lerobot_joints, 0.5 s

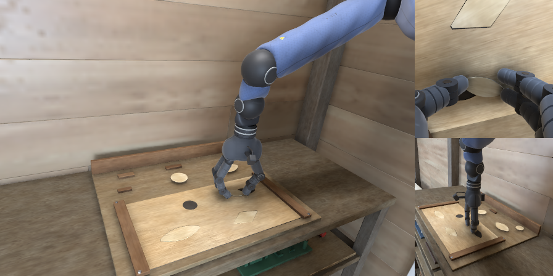R joints 116 23 -122 120 -61 10 116, 636 -56 38, 1 0 -100, 40 92 0, 42, tips 0 -33 176, 15 27 177, -15 35 178. Torso joints 619. Camera 125 403 499, 76 -51 -41, -52 -85 9
{"j1.pos": 115.6, "j2.pos": 23.2, "j3.pos": -121.5, "j4.pos": 119.8, "j5.pos": -61.1, "j6.pos": 9.9, "j7.pos": 116.3, "grip.pos": 27, "thumb_x.pos": 0.0, "thumb_y.pos": -32.8, "thumb_z.pos": 176.3, "index_x.pos": 15.2, "index_y.pos": 27.4, "index_z.pos": 176.9, "middle_x.pos": -15.2, "middle_y.pos": 35.1, "middle_z.pos": 178.4, "t1.pos": 618.6}

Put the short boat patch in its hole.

{"j1.pos": 116.1, "j2.pos": 23.4, "j3.pos": -121.1, "j4.pos": 119.9, "j5.pos": -61.5, "j6.pos": 10.6, "j7.pos": 116.3, "grip.pos": 17, "thumb_x.pos": 0.0, "thumb_y.pos": -24.0, "thumb_z.pos": 173.8, "index_x.pos": 15.2, "index_y.pos": 26.6, "index_z.pos": 176.6, "middle_x.pos": -15.2, "middle_y.pos": 25.1, "middle_z.pos": 176.2, "t1.pos": 618.6}
